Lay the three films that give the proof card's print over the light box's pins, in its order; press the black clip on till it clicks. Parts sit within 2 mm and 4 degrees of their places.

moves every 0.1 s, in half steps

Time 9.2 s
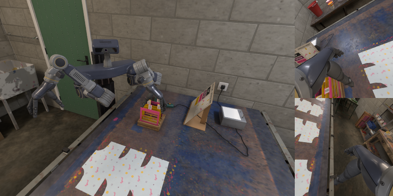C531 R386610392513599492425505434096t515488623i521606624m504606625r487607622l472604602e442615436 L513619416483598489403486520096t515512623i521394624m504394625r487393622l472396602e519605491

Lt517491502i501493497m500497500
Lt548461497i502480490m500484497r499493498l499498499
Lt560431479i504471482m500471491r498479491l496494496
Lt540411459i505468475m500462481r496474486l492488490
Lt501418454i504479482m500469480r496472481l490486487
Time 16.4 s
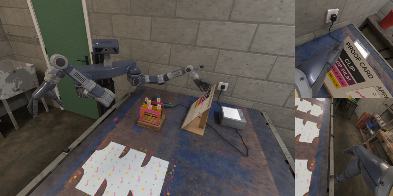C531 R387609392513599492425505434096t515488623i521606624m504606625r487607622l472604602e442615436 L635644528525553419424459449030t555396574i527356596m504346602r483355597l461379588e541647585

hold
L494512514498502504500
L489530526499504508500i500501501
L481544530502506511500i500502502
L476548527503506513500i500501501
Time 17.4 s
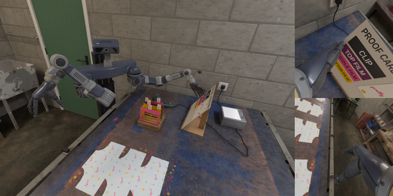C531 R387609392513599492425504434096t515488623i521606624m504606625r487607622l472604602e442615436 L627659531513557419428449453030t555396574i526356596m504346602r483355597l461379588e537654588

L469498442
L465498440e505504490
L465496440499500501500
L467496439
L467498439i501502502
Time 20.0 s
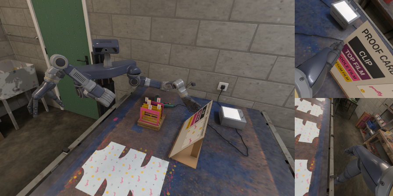C531 R387609392513599492425505434096t515488623i521606624m504606625r487607622l472604602e442615436 L593658465512556418429447453030t555396574i527356596m504347602r483355597l461379588e549653559

Li500501501l499498498
Ll500499499
hold
L498496504i500501501l500500499
L507494526i500501502
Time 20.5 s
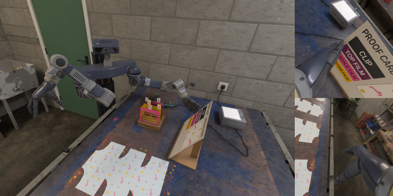C531 R387609392513599492425505434096t515488623i521606624m504606625r487607622l472604602e443615436 L593658463512556418429447453030t555396574i527357597m505346602r483355597l461378587e549653559

L516492548501502499500i500500501
L516496558507510493500i500499499l500500499
L514500557515518490500l500500499
L510504547521522487500l499497496e494488538
L506506540522522486500e495484534
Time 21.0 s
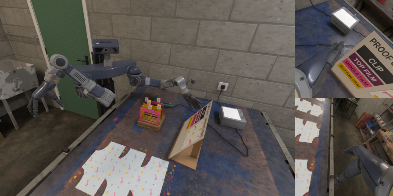C531 R387609392513599492425505434096t515488623i521606624m504606625r487607622l472604602e442615436 L596658476508562422422455457030t555396574i527357597m505346602r483355597l461381590e547653569

L505506539522524486500
L505506539522524486500
L507506542522524486500
L509506543521524484500
L509506543521524484500
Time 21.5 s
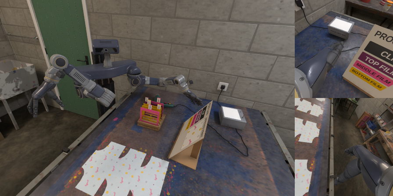C531 R387609392513599492425505434096t515488623i521606624m504606625r487607622l472604602e442615436 L599661489501578437407477471030t555396574i527356597m505346602r483355597l461379588e544651578

L510506545522524486500
L511506546524524484500e488486529
L513506548524522484500e487486530
L517504546522522486500e487490528
L523506544521524484500e490492519
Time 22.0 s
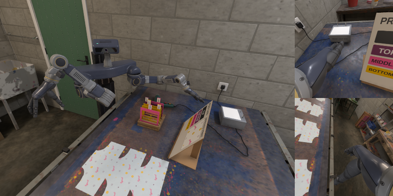C531 R387609392513599492425505434096t515488623i521606624m504606625r487607622l472604602e442615436 L603664503500590456401495490030t555396574i527356597m505346602r483355597l461379588e540648586

L538510536522522483500e495496510
L552514526521520481500e503494497
L567520512521520479500e511494485
L579526502520518477500e519496470
L587528490518514478500e522498459
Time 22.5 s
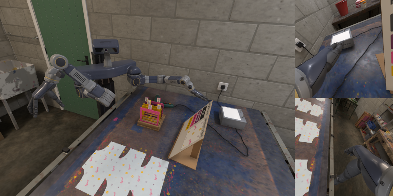C531 R387609392513599492425505434096t515488623i521606624m504606625r487607622l472604602e442615436 L620669509509596475401513511030t555396574i527356597m505346602r483355597l461379588e541646585

L590530484515512478500e527502446
L592528480515510478500e525504441
L592528480515510478500e525498435
L589528480513510478500
L583528482510508481500
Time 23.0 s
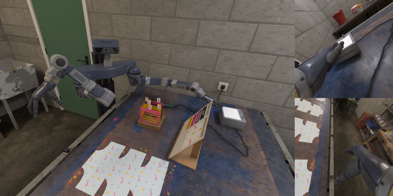C531 R387609392513599492425505434096t515488623i521606624m504606625r487607622l472604602e442615436 L647678505525596487407528525030t555396574i527356597m505346602r483355597l460379588e549646568

L568532483505504485500
L549534483501502489500
L536530487501500492500
L528524489
L512514492497500497500
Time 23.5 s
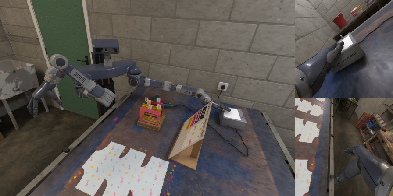C531 R387609392513599492425505434096t515488623i521606624m504606625r487607622l472604602e442615436 L662687502533594490411534528030t555396574i527356597m505346602r483355597l460379588e551647550

hold
hold
hold
L497506500
L497514500
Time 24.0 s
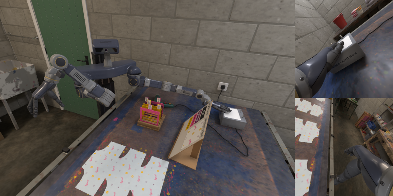C531 R387609392513599492425505434096t515488623i521606624m504606625r487607622l472604602e442615436 L662687501534593489411536528030t555396574i527356597m505346602r483355597l460379588e551648549

L497518500
L496518501
L494516500
L496516501m500499499
L496514501501500501500i500501501m499500499
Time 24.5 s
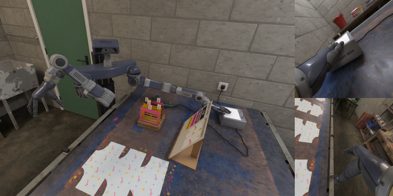C531 R386609392513599492425505434096t515488623i521606624m504606625r487607622l472604602e442615436 L662692501535593489411537528032t555396574i527355595m505344599r482354596l460378587e551650548

L496512501l500499498
Li500502503m499502502l500499498
Lm500502502r500502503
L494512502i501503503m500502502r500503503l500499497
L491520502i501502502m500503502l500498497
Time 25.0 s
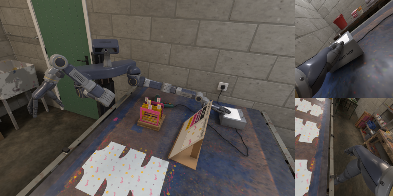C531 R386610392513599492425505434096t515488623i521606624m504606625r487607622l472604602e442615436 L663692501537592489412538528031t555396574i526355596m504345600r482354597l460378587e551651548

L487530503504500510500m500502501l500498496
L481536506503500513500i501503503m500503502r500503503l500499496
L477538507503500516500t503501500i501504505m500504503r500503504l500499496
L472534511505500517500m500503502r500503504l500500497
L467530514506500516500i501507508m501504503l499499497
